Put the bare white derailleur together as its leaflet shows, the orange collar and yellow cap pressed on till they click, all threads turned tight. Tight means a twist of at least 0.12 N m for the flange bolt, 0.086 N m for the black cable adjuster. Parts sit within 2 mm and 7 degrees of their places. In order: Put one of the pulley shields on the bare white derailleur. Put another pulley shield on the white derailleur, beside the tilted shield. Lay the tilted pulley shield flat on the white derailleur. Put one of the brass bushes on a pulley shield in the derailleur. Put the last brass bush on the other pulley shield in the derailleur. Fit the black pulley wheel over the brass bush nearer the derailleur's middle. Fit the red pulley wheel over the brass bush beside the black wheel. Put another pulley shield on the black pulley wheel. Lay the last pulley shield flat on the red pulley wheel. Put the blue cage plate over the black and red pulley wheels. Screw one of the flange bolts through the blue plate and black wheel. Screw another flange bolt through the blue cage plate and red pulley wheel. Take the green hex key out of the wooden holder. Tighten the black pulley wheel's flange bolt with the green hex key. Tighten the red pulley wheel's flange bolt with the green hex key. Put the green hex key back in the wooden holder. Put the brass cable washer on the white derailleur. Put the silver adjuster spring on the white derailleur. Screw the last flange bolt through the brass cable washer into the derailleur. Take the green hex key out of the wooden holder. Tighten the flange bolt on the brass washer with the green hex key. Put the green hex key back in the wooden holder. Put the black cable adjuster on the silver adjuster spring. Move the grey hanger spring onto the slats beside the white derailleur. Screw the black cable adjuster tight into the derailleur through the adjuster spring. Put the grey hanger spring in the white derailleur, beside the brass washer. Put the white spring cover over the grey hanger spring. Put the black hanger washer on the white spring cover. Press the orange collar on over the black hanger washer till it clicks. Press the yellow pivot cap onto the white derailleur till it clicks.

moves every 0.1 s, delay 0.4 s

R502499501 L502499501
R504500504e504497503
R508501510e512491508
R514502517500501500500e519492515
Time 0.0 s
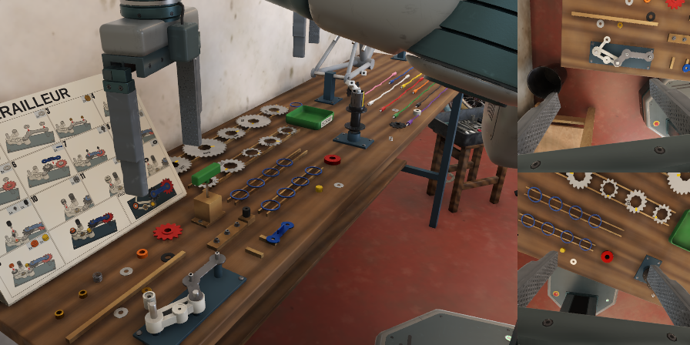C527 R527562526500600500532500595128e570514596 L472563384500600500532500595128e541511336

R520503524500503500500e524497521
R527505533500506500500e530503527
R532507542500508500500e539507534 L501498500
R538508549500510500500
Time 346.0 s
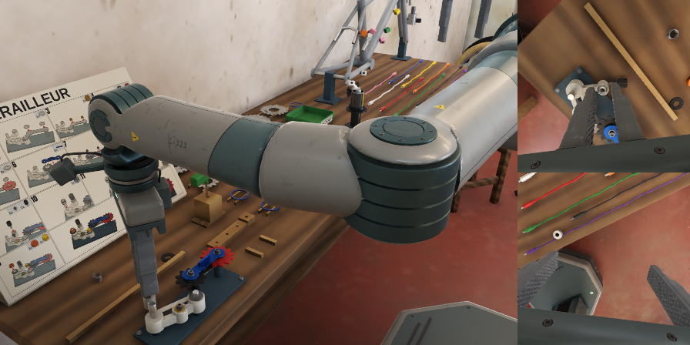C527 R651578624500600500593500537128e729546623 L458619394500600500442500581022e533550352

L501499500500431500500
L501499500500431500500
L501499500500435501500
L501499500500453501500
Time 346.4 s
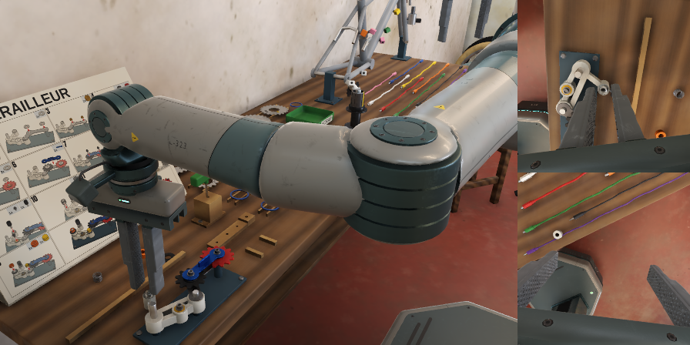C527 R651578624500600500593500537128e729546623 L458619394500600500401500517022e532551353

hold
hold
hold
hold
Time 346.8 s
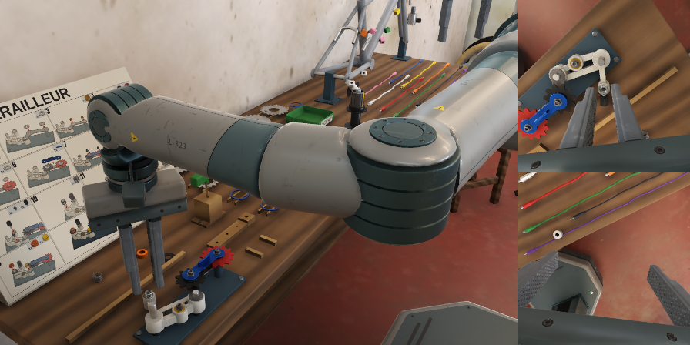C527 R651578624500600500593500537128e729546623 L458619394500600500413500451022e532551353

L501500500500500500478
hold
hold
hold
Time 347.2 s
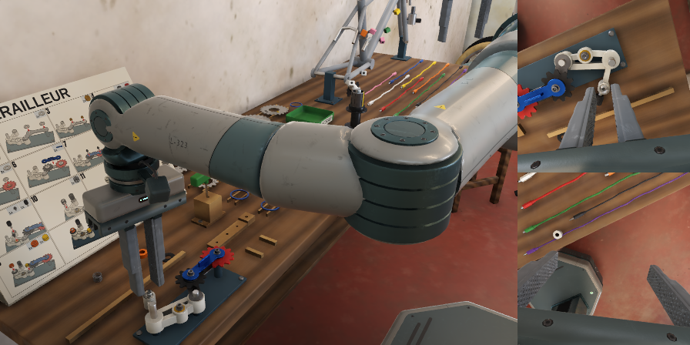C527 R652578624500600500593500537128e729546623 L458619394500600500426500433022e533550352

L501499499500504500500
L501499499500523500500
L501499499500545500500
L501499500500563500500
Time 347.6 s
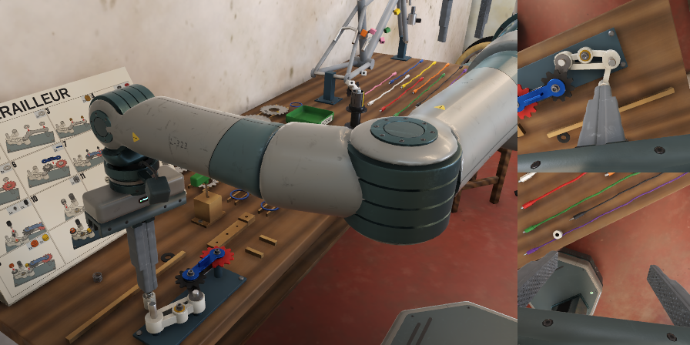C527 R652578624500600500593500537128e729546623 L458619394500600500426500433000e533551352

L501499500500570500500
L501499500500573500500
L501499500500573500500
L501499500500574500500
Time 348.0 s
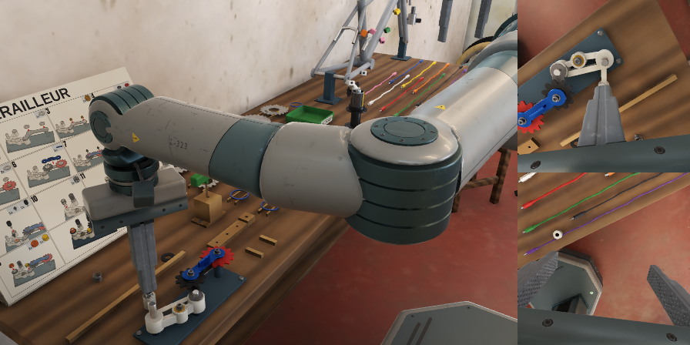C527 R652578624500600500593500537128e729546623 L458619394500600500409500458000e533550352

L501498500500574500500
L501499500500574500500
L501499500500573500500
L501499499499573500500e499499500
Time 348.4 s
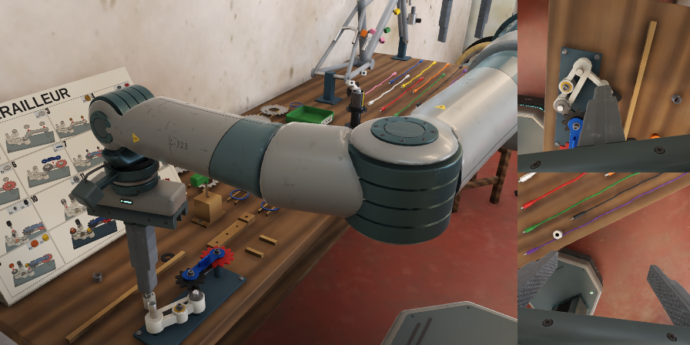C527 R652578624500600500593500537128e729546623 L458619394500600500407500538000e533550352

L501499499499573500500
L501498499500574500500
L501499500500574500500
L501499500500574500500
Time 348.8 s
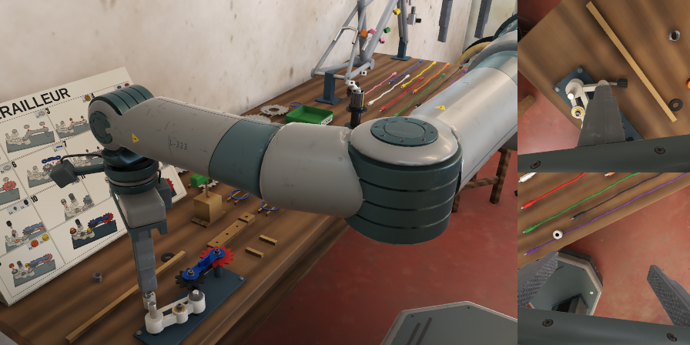C527 R652578624500600500593500537128e729546623 L458619394500600500466500594000e533551352

L500499500500573501500
L501499500500573500500
L501499500500573500500
L501499500500574500500
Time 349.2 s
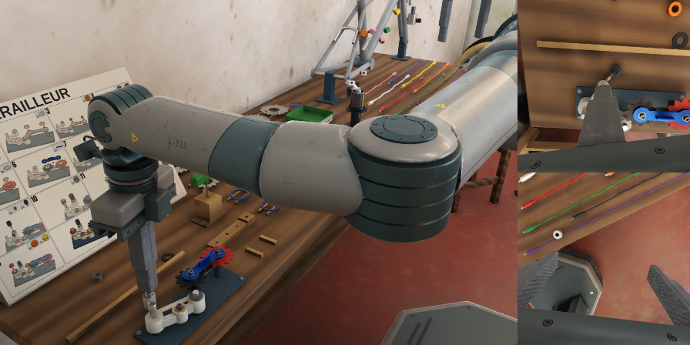C527 R652578624500600500593500537128e729546623 L458619394500600500547500588000e533550352

L501499499500574501500
L501499499500574501500
L501499499500573501500
L501499500500573500500
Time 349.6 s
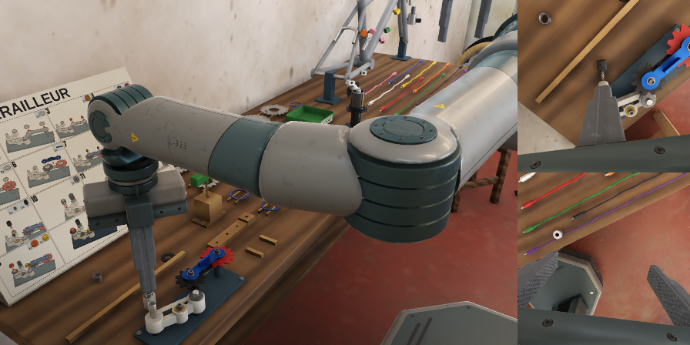C527 R652578624500600500593500537128e729546623 L458619394500600500599500514000e532550353

L501499500500573500500
L501499500500574500500
L501499500500574500500
L501499500500574500500
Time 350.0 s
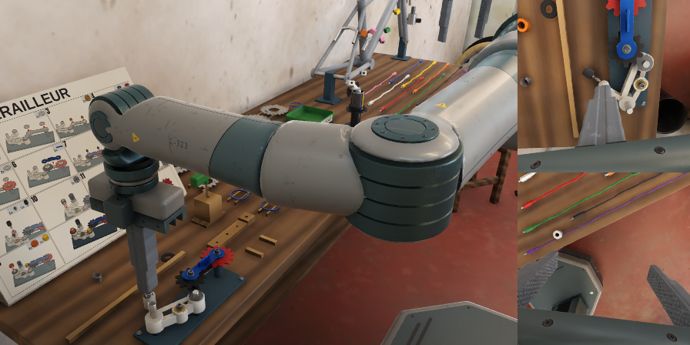C527 R652578624500600500593500537128e729546623 L458619394500600500577500436000e533550352

L501499500500569500500
L500499500500550501500
L500499499500528501500
L501499499
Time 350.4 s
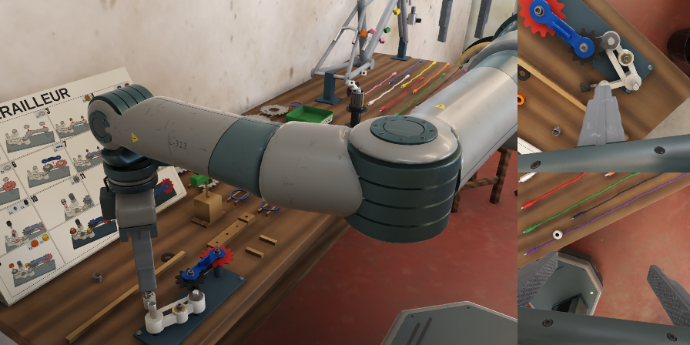C527 R652578624500600500593500537128e729546623 L458619394500600500503500400000e532550352

hold
hold
L501499500
L501499500500500500522
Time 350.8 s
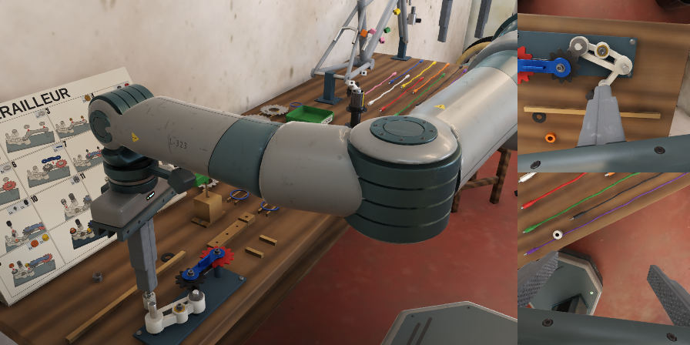C527 R651578624500600500593500537128e729546623 L458619394500600500461500408000e533550352

hold
hold
hold
L501499500500488500500
L501499500500468500500
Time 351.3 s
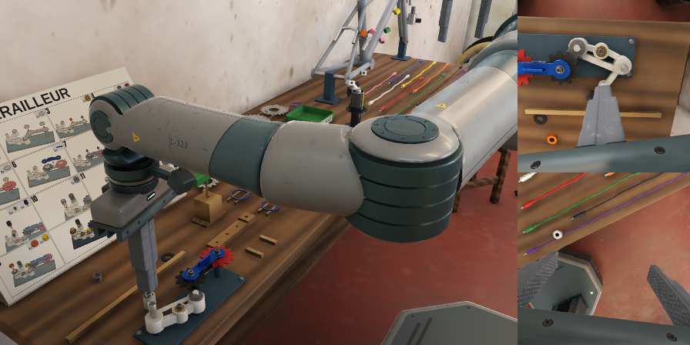C527 R652578624500600500593500537128e729546623 L458619394500600500460500408006e533550352

L501499500500450500500
L501499500500439500500
L501499500500435500500
L500499499500434500500
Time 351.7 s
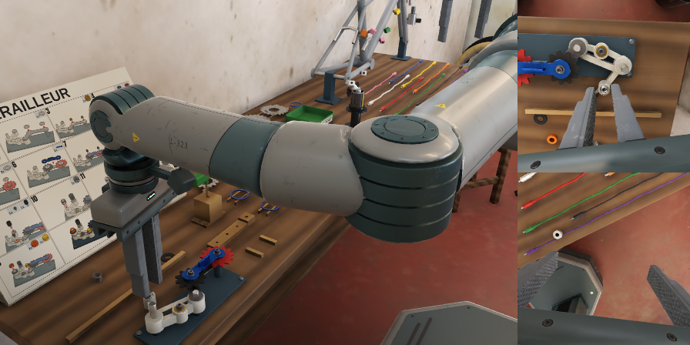C527 R652578624500600500593500537128e729546623 L458619394500600500462500408022e533550352

L500499499500434500500
L501499500500434500500
L501499500500434500500
L501499500500434501500
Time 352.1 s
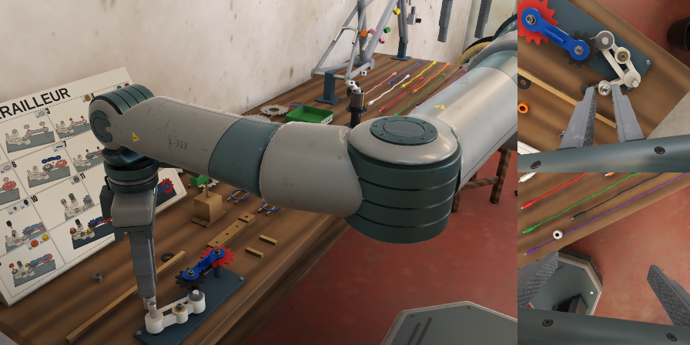C527 R652578624500600500593500537128e729546623 L458619394500600500522500403022e533550352

L501499500500434501500
L501499500500434500500
L501499500500434500500
L501499499501434500500
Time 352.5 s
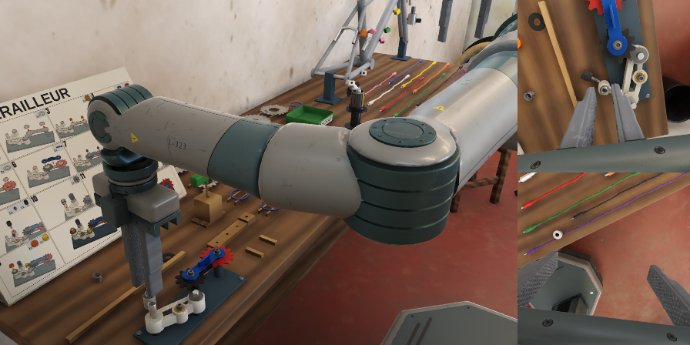C527 R651578624500600500593500537128e729546623 L458619394500600500588500452022e532551353

L501499499500434500500
L501499499500434500500e500498499
L501499500500434500500
L501499500500434500500
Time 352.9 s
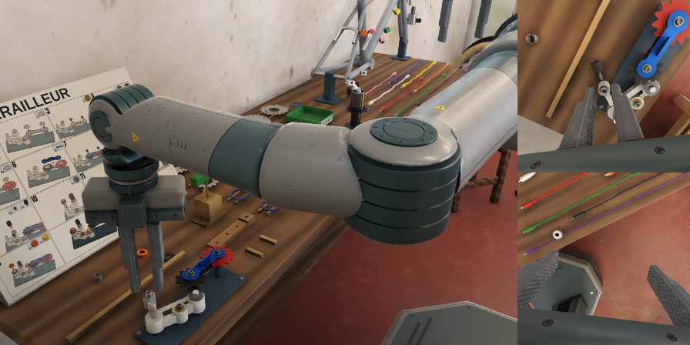C527 R652578624500600500593500537128e729546623 L458619394500600500597500525022e532551353

L501499500500445500500
L501500500500465500500
hold
hold
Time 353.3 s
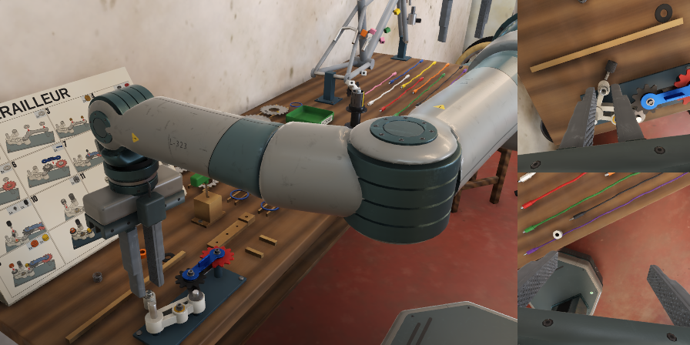C527 R652578624500600500593500537128e729546623 L458619394500600500561500579022e532550352

hold
hold
L501499500500500500478
hold
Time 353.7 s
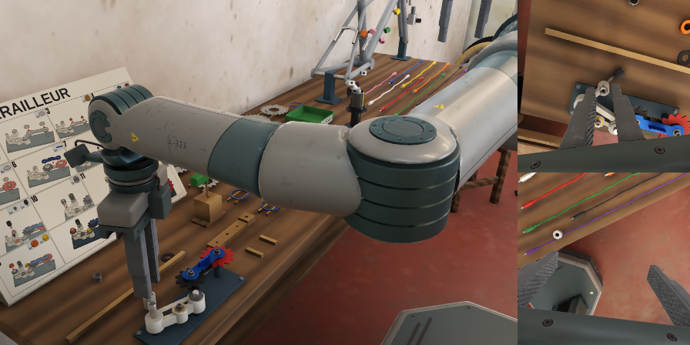C527 R652578624500600500593500537128e729546623 L458619394500600500517500599022e532550353

hold
hold
L501499499501511500500
L501499499500531500500
L501499499500550500500
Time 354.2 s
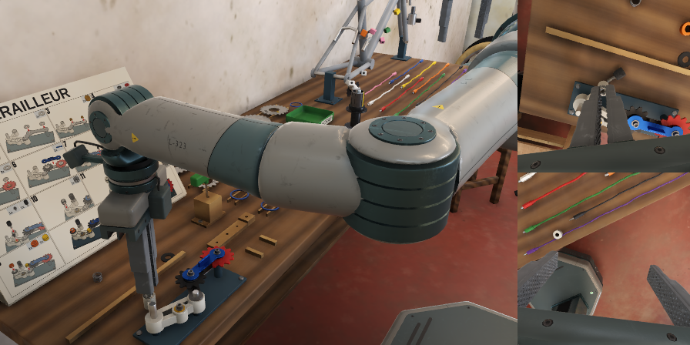C527 R652578624500600500593500537128e729546623 L458619394500600500516500599000e532551353

L501499500500561500500
L501499500500565500500
L501499500500566500500
L501499500500566500500
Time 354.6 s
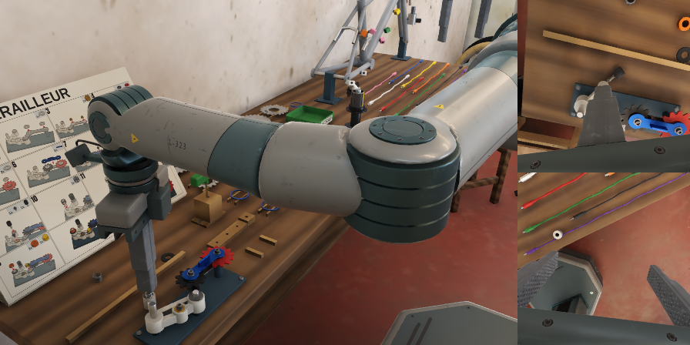C527 R652578624500600500593500537128e729546623 L458619394500600500534500594000e532550353

L501499500500566500500
L501499500500566500500
L501499499500566501500
L501499500500566501500
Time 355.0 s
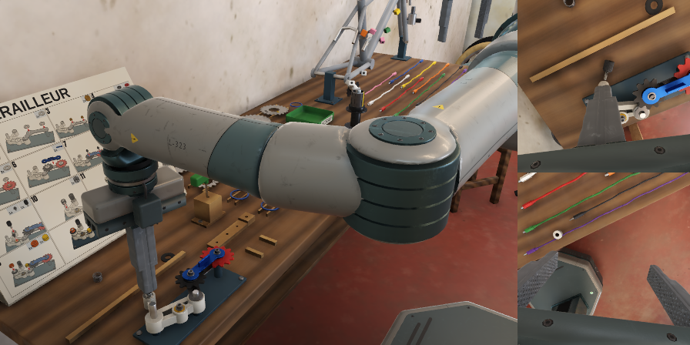C527 R651578624500600500593500537128e729546623 L458619394500600500583500555000e532550353

L501498499500566500500
L501499500500566500500
L501499500500566500500
L501499500500567500500
